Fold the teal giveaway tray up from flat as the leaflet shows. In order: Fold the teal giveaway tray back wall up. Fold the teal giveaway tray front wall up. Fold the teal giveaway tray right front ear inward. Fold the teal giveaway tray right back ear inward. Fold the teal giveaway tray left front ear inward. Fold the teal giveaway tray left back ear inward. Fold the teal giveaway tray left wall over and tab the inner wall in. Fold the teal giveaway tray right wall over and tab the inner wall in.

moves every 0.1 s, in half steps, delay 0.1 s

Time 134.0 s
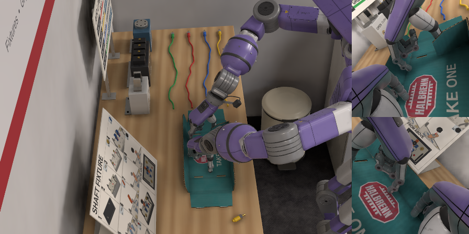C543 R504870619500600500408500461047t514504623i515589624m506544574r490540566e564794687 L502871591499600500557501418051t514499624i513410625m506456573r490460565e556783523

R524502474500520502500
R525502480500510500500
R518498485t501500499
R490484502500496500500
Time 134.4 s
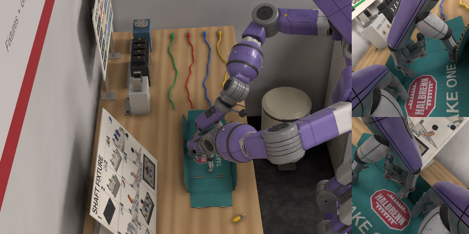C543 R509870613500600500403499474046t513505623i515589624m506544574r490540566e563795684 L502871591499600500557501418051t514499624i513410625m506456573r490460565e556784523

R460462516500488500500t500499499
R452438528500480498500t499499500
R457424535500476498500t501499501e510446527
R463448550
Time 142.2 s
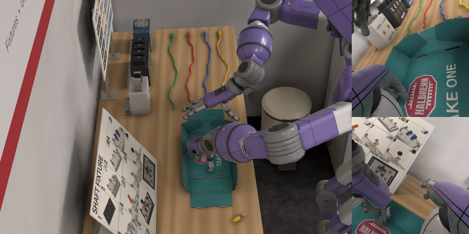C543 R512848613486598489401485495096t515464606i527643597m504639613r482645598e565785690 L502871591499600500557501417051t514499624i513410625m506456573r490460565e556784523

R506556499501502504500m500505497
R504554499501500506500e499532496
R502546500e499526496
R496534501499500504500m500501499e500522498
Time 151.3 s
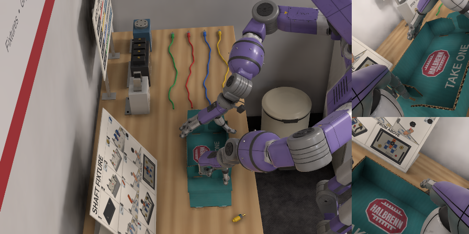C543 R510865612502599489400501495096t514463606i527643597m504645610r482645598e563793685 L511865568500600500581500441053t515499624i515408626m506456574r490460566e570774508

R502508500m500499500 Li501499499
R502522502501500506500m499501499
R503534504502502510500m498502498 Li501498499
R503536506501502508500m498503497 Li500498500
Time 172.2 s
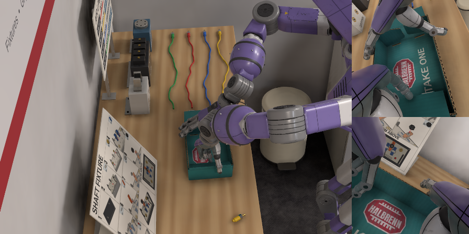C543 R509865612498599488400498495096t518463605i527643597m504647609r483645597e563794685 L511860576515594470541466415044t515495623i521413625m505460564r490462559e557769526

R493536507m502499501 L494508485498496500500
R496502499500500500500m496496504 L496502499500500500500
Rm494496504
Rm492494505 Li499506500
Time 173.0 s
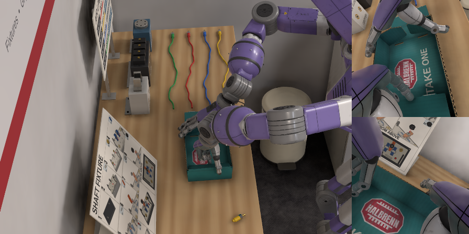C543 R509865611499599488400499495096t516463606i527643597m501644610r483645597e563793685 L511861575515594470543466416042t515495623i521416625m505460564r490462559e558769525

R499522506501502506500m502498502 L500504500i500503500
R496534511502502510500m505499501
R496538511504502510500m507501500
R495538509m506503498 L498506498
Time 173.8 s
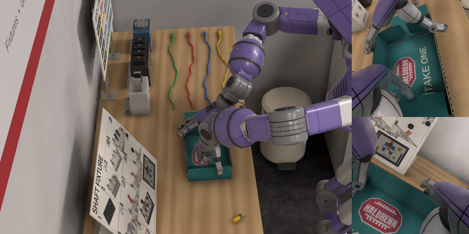C543 R509865612500599489400500496096t518463605i527643597m507646609r483645597e563794684 L511861574516594470543467416043t515495623i522414625m505460564r490462559e558769524

Rm497499501
Li500502500
hold
hold
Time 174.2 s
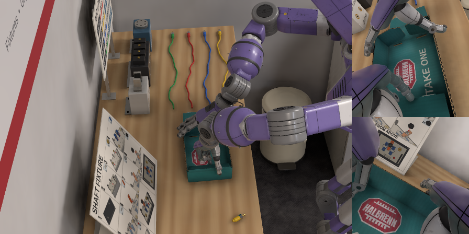C543 R508865612500599489400499496096t516463606i527643597m504645609r483645597e563794684 L511861575515594470543467416042t515495623i522418625m505460564r490462559e558769525

R499520504501500508500m501500500
R497534507500500512500
R498500500500500500500 L498500500
hold
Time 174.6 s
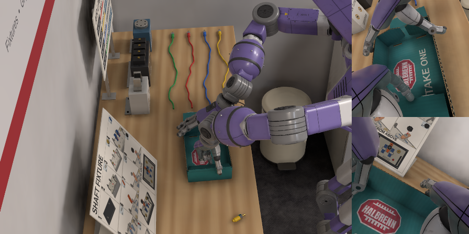C543 R508865612498599488400498496096t517463605i527643597m505646609r483645597e563795685 L511861575515594470543467416042t515495623i522418625m505460564r490462559e558769525

Rm499499501
Li501503500
hold
hold
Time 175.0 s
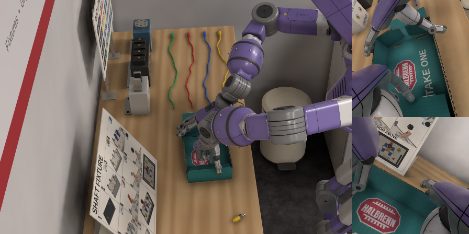C543 R508864612499599489400498496096t515463606i527643597m504646609r483645597e563795684 L511860575515594470543467416041t515495623i522420625m505460564r490462559e558769525

R500520502501500506500
R499534506502500510500m500499501
R501534506501500508500
L498506498
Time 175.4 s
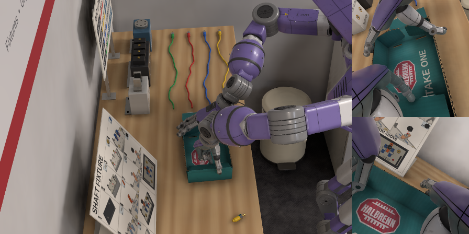C543 R508865612497599489400496496096t516463605i527643597m504646609r483645597e563795685 L511860575515594470543467416040t515495623i523420625m505460564r490462559e558768525

R497534505 L498506498
Rm500497502 L497506496
L496506490
Rm500496503 L496508485498498498500
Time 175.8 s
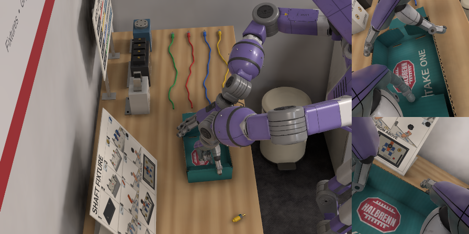C543 R508865612498599489400498496096t517463605i527643597m504646609r483645597e563795685 L511861575515594470543467416041t515495623i523420625m505460564r490462559e558769525

Rm499496503 L496508486
hold
hold
L497512492498498498500
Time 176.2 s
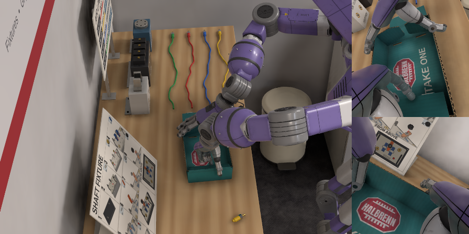C543 R508865612498599489400498496096t517463605i527643597m505645609r483645597e563795685 L511861574515594470543467416042t515495623i524417625m505460564r490462559e558769524

L499516492498496498500
L496518490
L494516489
L494512487
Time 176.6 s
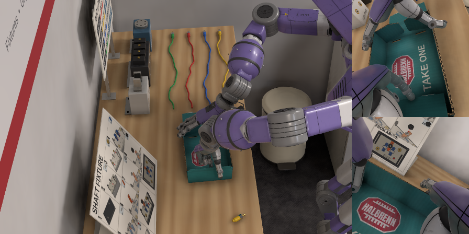C543 R508865612498599489400498495096t517463605i527643597m504645609r483645597e563795685 L511863573516594470544466417042t515495623i524418625m505460564r490462559e558770524

L496510486
Li499504500
L495504495
L495502495
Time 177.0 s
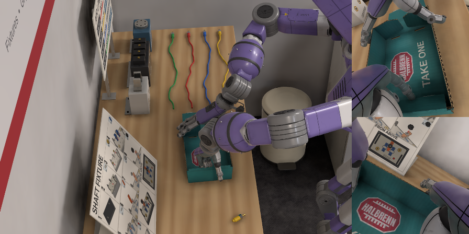C543 R508865612498599489400498495096t517463605i527643597m504645610r483645597e563795685 L511865571516594470544466417042t515495623i524418625m505460564r490462559e558771523

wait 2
L494500491r499500500
L494498485
L495494481
L495494479
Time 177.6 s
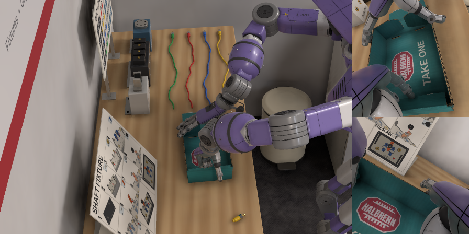C543 R508865612498599489400498495096t517463605i527643597m504645610r483645597e563795685 L511864570516594470544466417043t515495623i524415625m505460564r489462559e558771523

L495492481498500498500r501499499
L495490481496500499500
L497494478r501500500
L497500478
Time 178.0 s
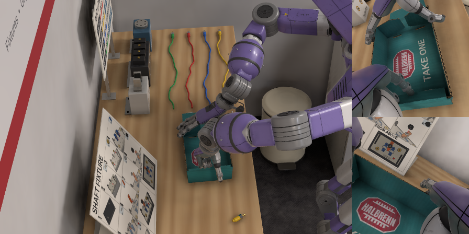C543 R508865612498599489400498495096t517463605i527643597m504644610r483645597e563795685 L511861567516594469544465417046t515495623i526408625m505460564r490461558e560770521

L497502480
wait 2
Lt500501500i496518501
hold
L494512489
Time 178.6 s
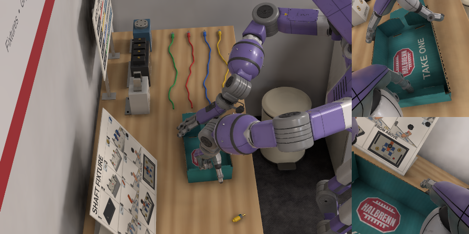C543 R508865612498599489400498495096t517463605i527643597m504644610r483645597e563795685 L511861566517594469544465417049t515495623i527404624m505460564r490462558e561770520

L494520489496498499500
L496524488
L498530486493498497500m500499501
L497534484m500498503
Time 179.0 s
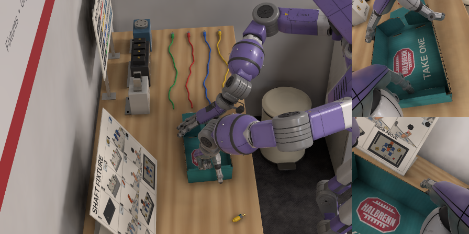C543 R508865612498599489400497496096t517463605i527643597m505644610r483645597e563795684 L511862566516594469544466417047t515496623i527407625m505461562r490462558e560771520

L499538482m500497505
L499540480m501497505
L501544478m501498505
hold
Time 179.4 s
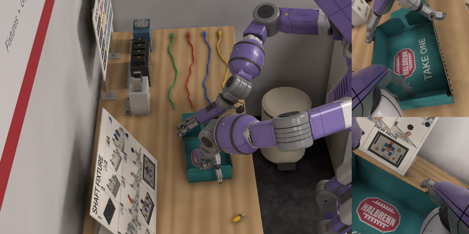C543 R508865612498599489400497496096t517463605i527643597m505644610r483645597e563795684 L511862567514594470544467417045t515496623i526412625m505461560r490462558e560771520

hold
Lm499498506
Lm499497505
Lm499497505
L501538478486498486500
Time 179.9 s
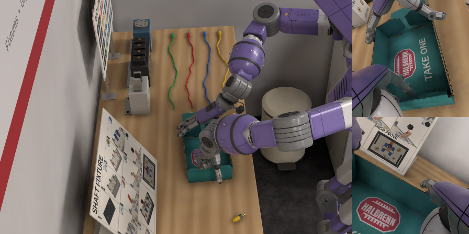C543 R508865612498599488400498496096t517463605i527643597m505645610r483645597e563795684 L510863567514594470544467417043t515496623i526413625m505462559r490462558e560771520

L501536480479498483500
L499534482475496484500m500497505
L499534482475496484500
L499532482479498485500m501497505e476516530
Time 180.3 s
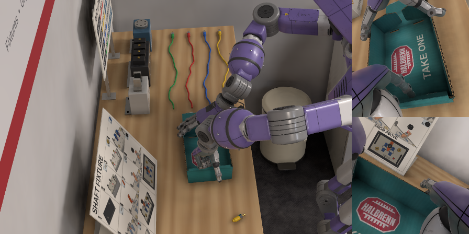C543 R508865612498599489400498496096t517463605i527643597m505645610r483645597e563795684 L510863568518590461543457421043t515496623i525415626m505462558r490462558e557770525

Re503518504 L499532480484498486500m501498505e484524517
Lm502498506
Lm501499506r499500501
hold
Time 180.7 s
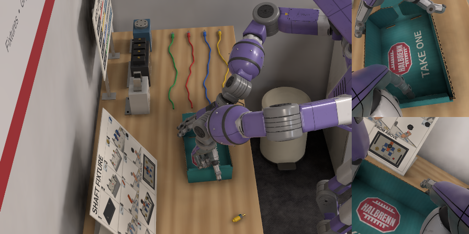C543 R508865612498599488400497496096t517463605i527643597m505644610r483645597e563795684 L510863568521587456541451423042t515496623i524416626m506463557r491462558e555770529

L499530478m499499506r498500502
hold
L499522478m498498506r500499502
L498512476m499497505r501499502e499516494
L498504476m500496504r502498502e506512485
L498500476497498494500m501495504r501499500e506510485
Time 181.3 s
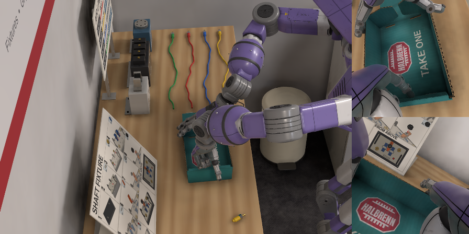C543 R508865612498599488400498496096t517463605i527643597m505644610r483645597e563795684 L510862567522586455541450424044t515496623i524412626m504462560r490462560e555771528

L497502480499498496500m502495504r500500499
Lm502496504r500501498
Lm502498506
Lm501500507
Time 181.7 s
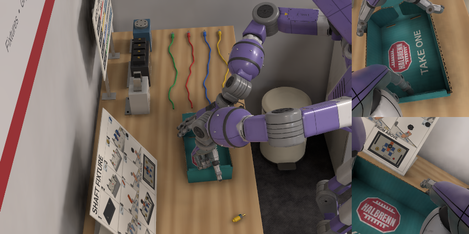C543 R508865612498599489400497495096t517463605i527643597m504644610r483645597e563795684 L511861566523587456540450423048t515496623i525408625m506458562r490462559e556772526

Lm499500507
L496514490m498500507
L496522490498498498500m497499505
L497530492500498498500m497498503
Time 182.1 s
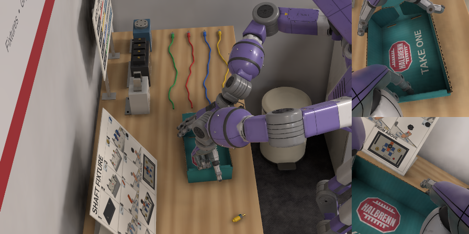C543 R508865612498599489400497495096t517463605i527643597m504644610r483645597e563795684 L511860566523587456541450423047t515496623i525408625m506461566r490462559e556772525

L499534492m498495500
L501538492m500495501
L503538491m502494502
L502538489m503495503
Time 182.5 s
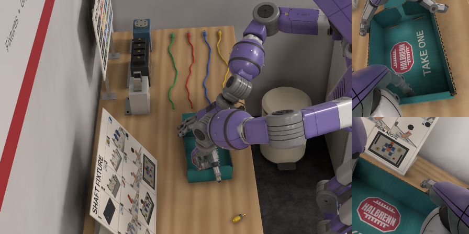C543 R508865612498599489400497496096t517463605i527643597m504644610r483645597e563795684 L510862566521589459542454422044t515496623i525415626m503460561r490462558e556773525

Lm503496504
L502534486493500493500m503498506
Lm502501508
hold
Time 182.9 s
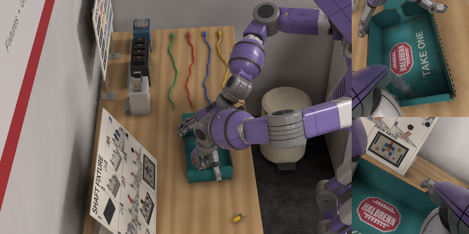C543 R508865612498599488400497496096t517463605i527643597m504644610r483645597e563795684 L510863567520589459542454422043t515496623i524417626m507460558r490462559e556773525

L501528484497498492500m498501508
L503518483504498497500m496499507
L503508483511500502500m496497505
L504498487515500504500m497494503
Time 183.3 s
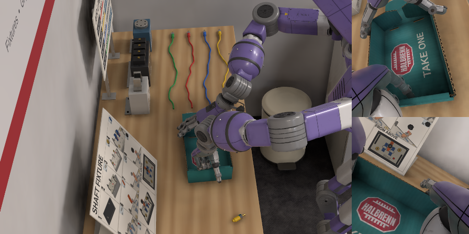C543 R508865612498599489400498496096t517463605i527643597m504644610r483645597e563795684 L510863567518591463543458420041t515496623i524416626m505463563r490462559e557773523

L504488499517498505500m498494502
L500478514517494507500m500494501
L499466520517490507500m502500499
L501452516520486509500i500503500m502502498
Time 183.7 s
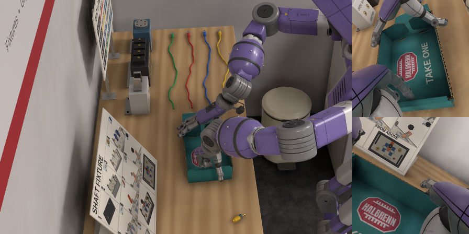C543 R508865612498599489400498495096t517463605i527643597m504644610r483645597e563795685 L511859568514596475547472417043t515496623i523421626m503456566r490462559e563774516

L499456520520484513500m501503498
L492480536520486513500m501502499
L482498551520490511500
L479506556520492513500
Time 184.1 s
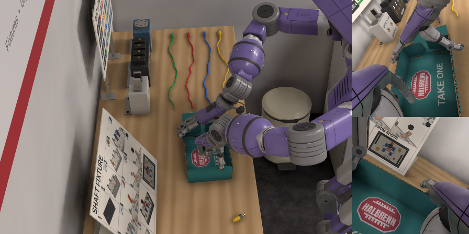C543 R508865612498599489400497495096t517463605i527643597m504644610r483645597e563795685 L510851575506599491558489419040t515496623i523423626m505459564r490462559e568771511

L483506545516494512500
L492504524
hold
L496504499
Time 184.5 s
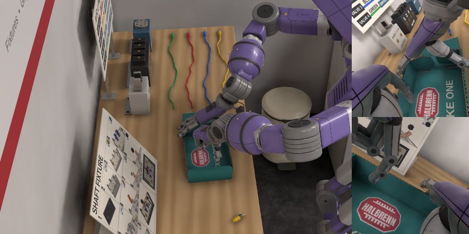C543 R508865612498599489400498495096t517463605i527643597m504644610r483645597e563795684 L508852583500600500561500421040t515496623i523423626m506460564r490462559e565771513

hold
L495510505500494500500i495488499m500497511r500499506
L493522519500486500500
L494532525500484498500i495491499
L497542519500488498500i496497499r500498503
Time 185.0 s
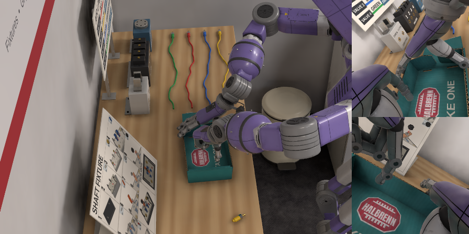C543 R508865612498599489400498495096t517463605i527643597m504644610r483645597e563795685 L508853584499600500564501423044t515496623i521416625m506459570r491462562e564770516

L497548509500494500500
L496548503
L496548499500498500500i499500500
L494546499
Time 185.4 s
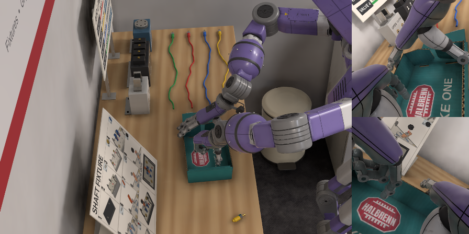C543 R508865612498599489400498495096t517463605i527643597m504644610r483645597e563795684 L508863588500600500569500428048t515496623i515411624m506457575r491460566e559772520

L496542501
L496536501
R498526502502498512500 L496532499
R499512496500494514500 L498530498t499500500
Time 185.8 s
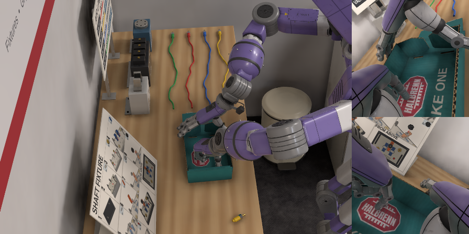C543 R508865612498599489400498495096t517463605i527643597m504644610r483645597e563795684 L507871588500600500570500428048t515496623i515411624m506457575r491460566e557779521

R501492492500492514500 L499538496
R499472492500492512500m502502499 Lt500498500
R497450494e501468508 Lt500496500i501496500
R495430497m501503498
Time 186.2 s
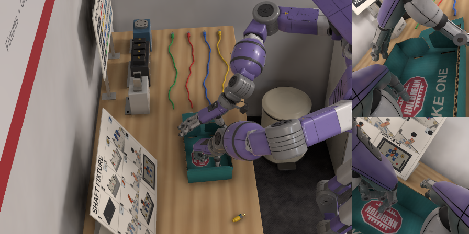C543 R509862611494599489401493490096t515464606i527643597m504643611r483645597e563794686 L507871588500600500570500428049t514499623i514414624m506457575r491460566e557779522

R496502501500500500500 L496502501t500495500i501495500
Rm499500500
R496520501 Lt501499500
Lt500501500i500500501
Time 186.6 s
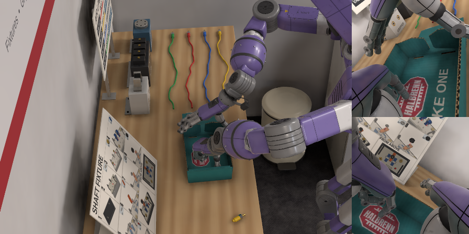C543 R508859611493599489401492490096t515464606i527643597m505646609r483645597e563792686 L506871589500600500570500428046t514494623i515410624m506457575r491460566e557778522

hold
L500504498i500502500
L501514496t501501500
L503530491t500501500
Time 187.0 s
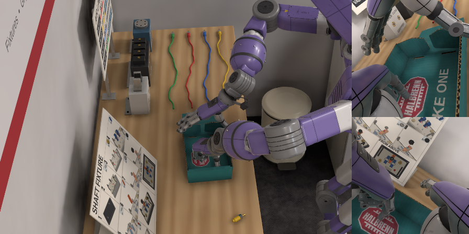C543 R508858610492599489401491490096t515464606i527643597m504646609r483645597e563792686 L506871589500600500570500428047t514495623i515409624m506457575r491460566e557778522

L504538489i500501500
hold
R496484499
R496452499e501466504 Li500502501
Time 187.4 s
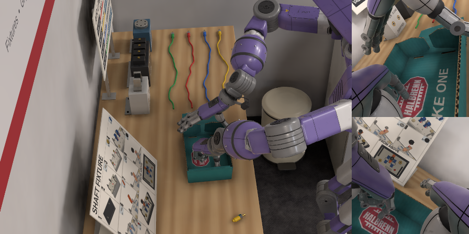C543 R509858611492599489401491490096t515464606i527643597m504646609r483645597e564792686 L507871589500600500570500428047t514495623i515410624m506457575r491460566e557778523

R496452499e503464506 Li500502501
R498478498 Li500503501
R496496499 L502538489
Lt501502500
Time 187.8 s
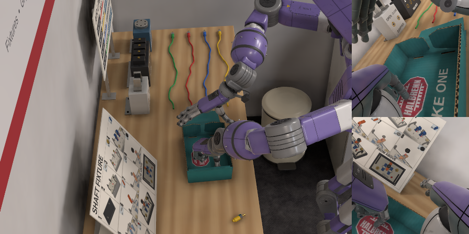C543 R509850610492599489401491490096t515464606i527643597m504646609r483645597e564786687 L507871589500600500570500428047t514495623i515410624m506457575r491460566e557778522

hold
Lt502502500
Lt501502501
R494502499
Li501503501
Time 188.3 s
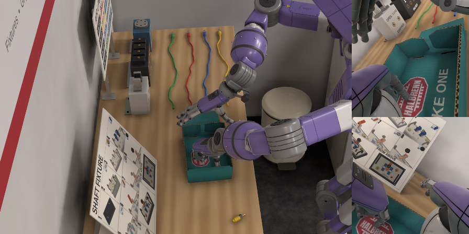C543 R509850610492599489401491490096t515464606i527643597m504646609r483645597e564786687 L507871589499600500569501428047t514495623i514410624m506457575r491460566e557779522

Li501503500
Lt500502500
Li501503500
Lt499501500
Rt500503503i498495506m500489508r500498503
